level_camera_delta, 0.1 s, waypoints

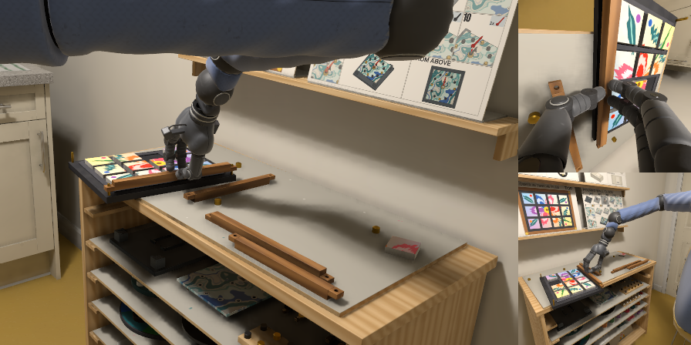R -157 427 1214, -31 84 45, -49 -55 68, 3, tips 0 -10 176, 15 16 178, -15 16 178. Base. Camera 493, 2 33 94, 100 -7 0

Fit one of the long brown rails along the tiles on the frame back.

R501511499500500500497t500507497i500493497m500492497 B500500500
